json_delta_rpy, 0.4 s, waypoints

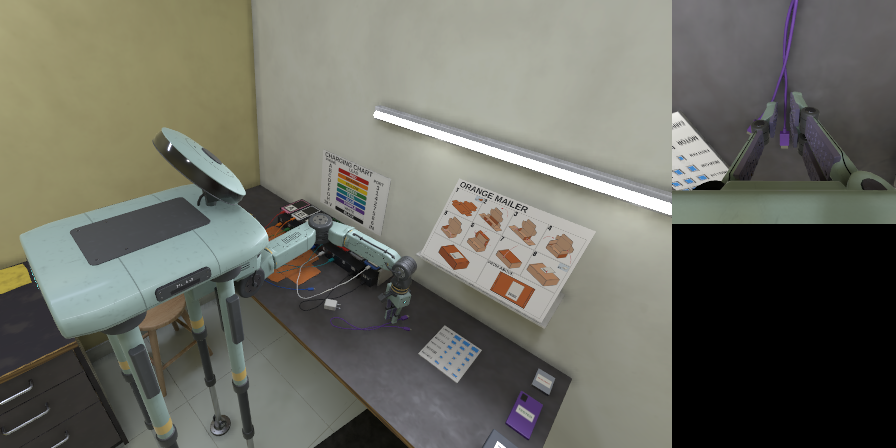R 657 -344 798, -1 0 -100, 34 94 -1, 16. Base. Camera -204 -777 1808, 63 56 -55, 70 -71 8

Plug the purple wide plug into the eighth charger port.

{"arm": {"position": {"x": 2.0, "y": 0.4, "z": -20.4}, "rotation": {"roll": 0.2, "pitch": -0.7, "yaw": 0.0}}}
